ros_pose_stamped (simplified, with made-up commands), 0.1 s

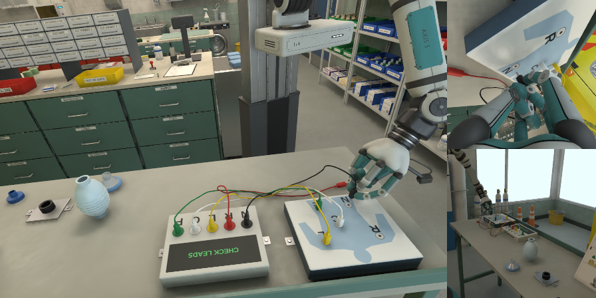R 619 -187 926, -7 -63 -77, -13 -76 63, 24, tips 0 32 91, 14 -2 144, -3 -11 124, 8 -14 107, -9 0 142. Base. Camera 933 -630 1381, -79 27 -54, 38 92 -10
pose: {position: {x: 0.6185, y: -0.1874, z: 0.9261}, orientation: {x: 0.939, y: -0.070, z: -0.011, w: 0.336}}
gripper: {position: 0.0238}
thumb: {thumb_x: 0.0000, thumb_y: 0.0319, thumb_z: 0.0905}
index: {index_x: 0.0145, index_y: -0.0016, index_z: 0.1441}
middle: {middle_x: -0.0032, middle_y: -0.0113, middle_z: 0.1244}
ring: {ring_x: 0.0081, ring_y: -0.0138, ring_z: 0.1069}
little: {little_x: -0.0087, little_y: 0.0005, little_z: 0.1420}
base: {forward: 0.0000, left: 0.0000, turn_left: 0.000}

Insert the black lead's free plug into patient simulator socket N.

pose: {position: {x: 0.6180, y: -0.1888, z: 0.9256}, orientation: {x: 0.939, y: -0.072, z: -0.013, w: 0.337}}
gripper: {position: 0.0294}
thumb: {thumb_x: 0.0000, thumb_y: 0.0278, thumb_z: 0.0999}
index: {index_x: -0.0009, index_y: -0.0001, index_z: 0.1348}
middle: {middle_x: -0.0112, middle_y: -0.0162, middle_z: 0.1117}
ring: {ring_x: 0.0123, ring_y: -0.0170, ring_z: 0.0934}
little: {little_x: 0.0069, little_y: 0.0017, little_z: 0.1317}
